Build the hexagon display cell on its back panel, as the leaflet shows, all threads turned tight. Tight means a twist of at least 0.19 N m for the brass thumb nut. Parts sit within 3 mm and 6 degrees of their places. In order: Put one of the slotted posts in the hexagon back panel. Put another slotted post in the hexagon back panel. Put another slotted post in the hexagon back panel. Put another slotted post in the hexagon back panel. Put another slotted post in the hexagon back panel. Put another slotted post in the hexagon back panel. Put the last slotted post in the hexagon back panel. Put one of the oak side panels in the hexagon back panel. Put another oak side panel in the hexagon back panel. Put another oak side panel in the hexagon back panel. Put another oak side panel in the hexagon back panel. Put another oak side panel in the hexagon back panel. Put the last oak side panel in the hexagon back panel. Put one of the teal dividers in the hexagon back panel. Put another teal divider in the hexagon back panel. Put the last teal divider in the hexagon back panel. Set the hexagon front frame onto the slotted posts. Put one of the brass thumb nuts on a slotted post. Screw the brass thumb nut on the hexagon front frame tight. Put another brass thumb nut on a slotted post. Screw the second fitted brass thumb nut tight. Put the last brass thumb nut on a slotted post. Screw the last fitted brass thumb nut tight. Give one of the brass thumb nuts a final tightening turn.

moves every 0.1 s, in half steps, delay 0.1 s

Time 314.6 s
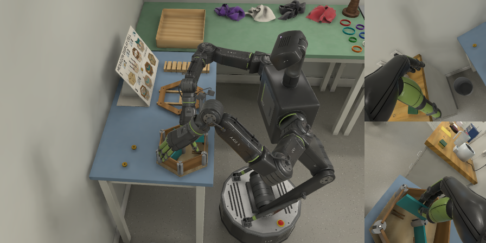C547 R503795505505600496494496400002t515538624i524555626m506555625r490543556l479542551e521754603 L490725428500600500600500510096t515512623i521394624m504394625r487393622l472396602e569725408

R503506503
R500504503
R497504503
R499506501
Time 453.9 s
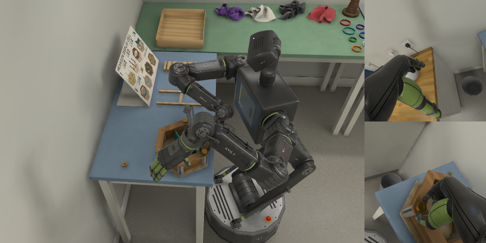C547 R515807489501600501409501458018t516523624i515568626m506545570r490542563l478540556e487748556 L484725411500600500596500526096t515512623i521394624m504394625r487393622l472396602e564725405

R500486503t499491500i500511500m500500502r500500502
R500468503m500500502r500500501l501499502
R480460503t500493500
R449464502500504500500m500499502
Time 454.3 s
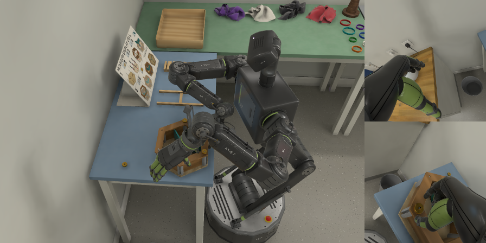C547 R514803489501600500409501458030t515516624i515578626m506545572r490540566l478540559e487747557 L484725411500600500596500526096t515512623i521394624m504394625r487393622l472396602e564725405

R421474502499506501500e492484547
R405484503499508501500
R398490504500508500500
R398496504500508500500
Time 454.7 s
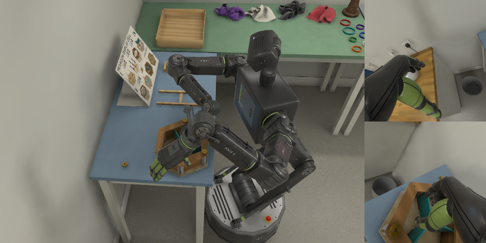C547 R496799488500600500407500462031t515515624i515579626m506544574r490540566l479539559e485744566 L483725411500600500596500526096t515512623i521394624m504394625r487393622l472396602e564725405

R397496503499508501500
R397496503500508503500e498502518
R397496503500508503500e500498511
R397496503499508501500
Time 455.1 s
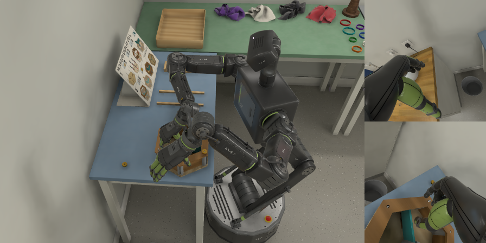C547 R470798488500600501405501468031t515515624i515579626m506544574r490540566l479539559e484745573 L484725411500600500596500526096t515512623i521394624m504394625r487393622l472396602e564725404

R397498503499508501500
R397496503499510501500
R398498501499510501500
R398500501499508501500e502506473
